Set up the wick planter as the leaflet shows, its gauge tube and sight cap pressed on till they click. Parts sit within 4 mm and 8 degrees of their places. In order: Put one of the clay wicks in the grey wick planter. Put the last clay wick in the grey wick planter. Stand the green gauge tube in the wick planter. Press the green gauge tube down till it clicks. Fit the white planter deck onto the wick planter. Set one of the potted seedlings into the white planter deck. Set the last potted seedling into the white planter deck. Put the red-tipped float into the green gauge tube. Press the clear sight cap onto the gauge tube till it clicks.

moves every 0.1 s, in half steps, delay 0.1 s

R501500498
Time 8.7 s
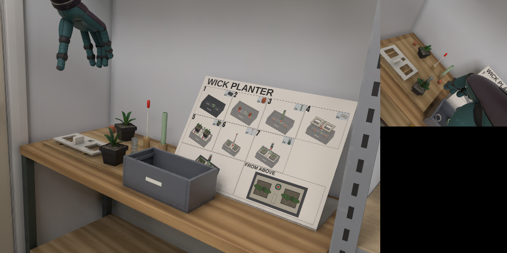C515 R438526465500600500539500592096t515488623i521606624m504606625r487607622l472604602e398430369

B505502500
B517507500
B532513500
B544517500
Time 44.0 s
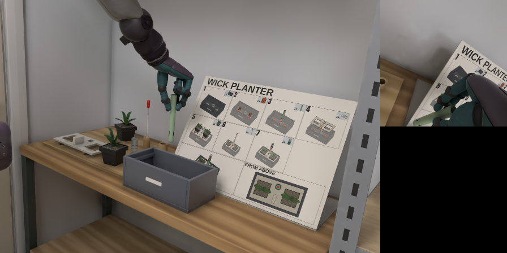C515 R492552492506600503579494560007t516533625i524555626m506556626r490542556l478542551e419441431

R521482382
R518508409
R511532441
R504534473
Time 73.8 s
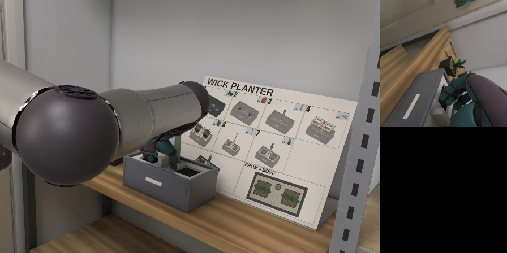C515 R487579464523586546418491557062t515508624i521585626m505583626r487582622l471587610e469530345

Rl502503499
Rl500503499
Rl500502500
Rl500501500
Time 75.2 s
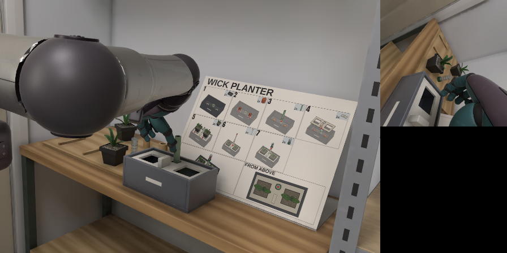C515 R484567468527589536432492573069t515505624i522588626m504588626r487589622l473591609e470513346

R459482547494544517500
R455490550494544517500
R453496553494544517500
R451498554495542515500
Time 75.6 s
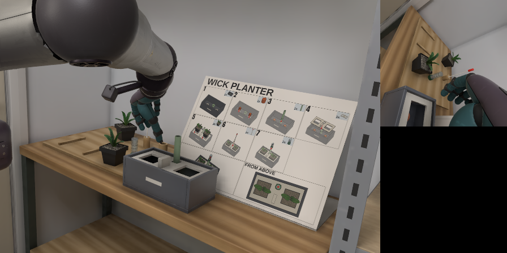C515 R477565475526593525453489588069t515505624i522589626m504588626r487589622l473591609e472494355

R448500555495542515500
R452500553495540515500e447312658
R452502546495538515500e417316680
R456500544495536515500e386334692
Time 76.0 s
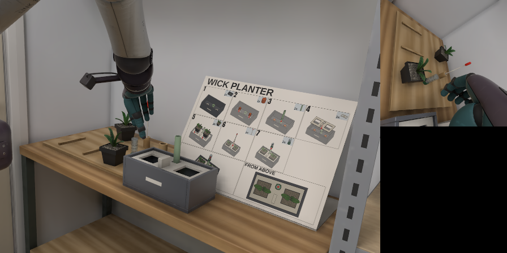C515 R469565484522596516476489597069t515505624i522589626m504588626r487589622l473591609e465464380

R458494544495536515500e367362690
R460490548498540514500e366398672
R461490552496542514500
R459492551496544514500
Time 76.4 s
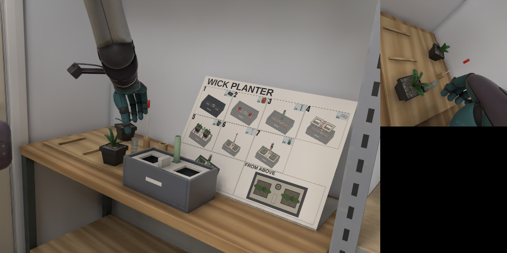C515 R462565492516598509499491600069t515505624i522589626m504588626r487589622l473591609e445445409

R456494552495544515500
R454496552495544515500
R454498552493542515500
R454500552493542515500
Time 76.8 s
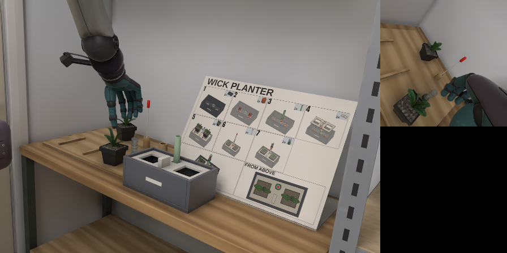C515 R454565501509600503525495597069t515505624i522589626m504588626r487589622l473591609e428441426

R459510545496540514500
R469522534499536513500
R482522520498524508500
R492514507
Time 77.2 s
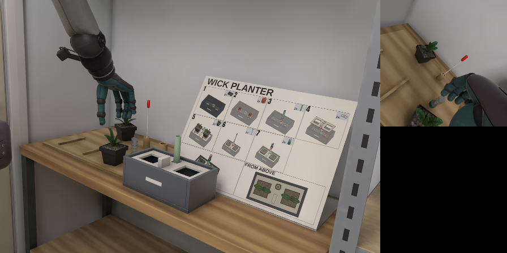C515 R448568507501600500545499589069t515505624i522589626m504588626r487589622l473591609e415443437

R497504501
hold
hold
hold
hold
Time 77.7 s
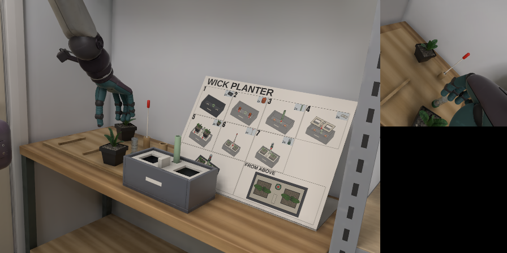C515 R448568508501600499546500589069t515505624i522589626m504588626r487589622l473591609e414443438

hold
R503500495
hold
hold
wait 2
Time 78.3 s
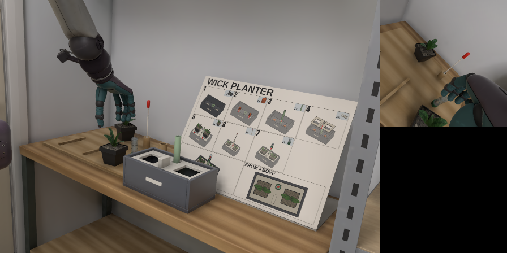C515 R448568507501600499546500589069t515505624i522589626m504588626r487589622l473591609e414443438

R501526498502500501500
R501552498
R501578498501500503500
R501582498
R502574496
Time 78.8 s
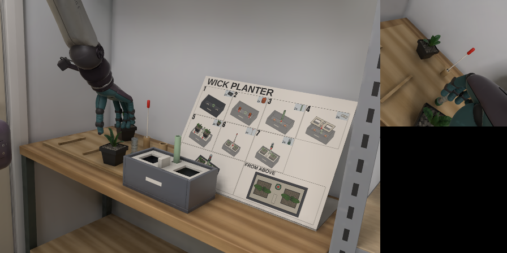C515 R448577507500600500546500589069t515505624i522589626m504588626r487589622l473591609e418449446

R500560496
R500536496
hold
R501502498
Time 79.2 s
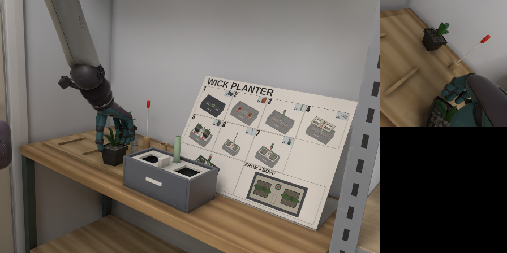C515 R448587507500600500546500589069t515505624i522589626m504588626r487589622l473591609e419454452

hold
hold
Rt500506500i499496499m500495499r500496500l500495500
Rl500495500
Rt500506500i500495500m500495500r500495500l500497500
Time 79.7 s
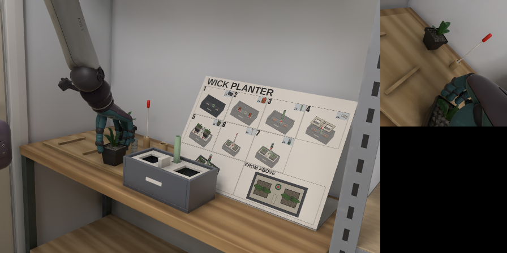C515 R448587507500600500546500589063t515508624i521586625m504586625r487587622l473586610e419454452

Rt500505500i500494500m500495500r500495500l499502499
Rt500504500m500495500r500495500l499503498
Rt499500500i500495500m500499500r500495500l499506498
Rt500505500i500499500r500495500l499508498
